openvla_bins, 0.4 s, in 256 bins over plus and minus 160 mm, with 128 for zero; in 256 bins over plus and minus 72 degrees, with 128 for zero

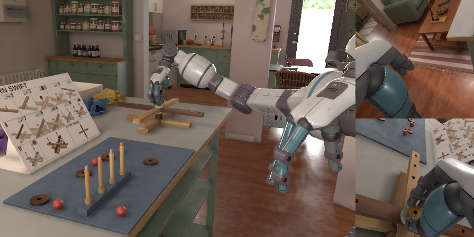R -90 -88 1576, -2 96 29, -56 23 -80, 19, tips 22 38 152, 33 76 154, 9 79 153. L 229 92 564, -3 96 29, 90 -10 43, 119, tips 21 14 152, 30 -130 154, 6 -130 154. Base. Camera 1331, 3 -96 -28

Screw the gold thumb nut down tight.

128 128 128 125 206 151 9 128 131 127 128 127 127 128 127 128 128 128 128 128 128 128 255 128 128 128 128 128 128 128 128 128 128 128 128
